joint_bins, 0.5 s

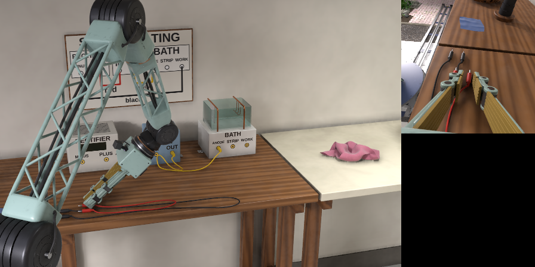R joints 7 45 108 -138 -65 -155, 655 129 30, -33 64 -69, 89 46 0, 26. Torso joints 23. Base. Camera -990 -697 948, 90 25 -35, 26 -97 0

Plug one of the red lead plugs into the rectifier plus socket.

128 128 128 128 128 128 0 128 128 128 128
